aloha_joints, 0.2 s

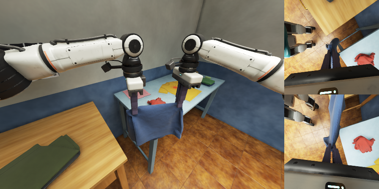R joints 102 30 -83 77 98 -105 -54, 527 -178 1102, -1 0 -100, 98 21 -1, 7. L joints 110 14 -92 79 108 -97 -12, 479 33 1103, 0 0 -100, 97 22 0, 7. Torso joints 396. Base. Head 0 32. Camera 160 0 1387, 85 0 -53, 0 -100 0
[1.912, 0.240, -1.606, 1.371, 1.890, -1.685, -0.201, 0.06, 1.785, 0.528, -1.454, 1.343, 1.709, -1.836, -0.939, 0.05, 0.396, 0.000, 0.000, 0.000, -0.002, 0.559]

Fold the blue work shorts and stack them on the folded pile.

[1.914, 0.240, -1.606, 1.372, 1.891, -1.687, -0.199, 0.04, 1.786, 0.531, -1.454, 1.349, 1.708, -1.836, -0.937, 0.05, 0.396, 0.010, 0.001, 0.131, -0.002, 0.559]
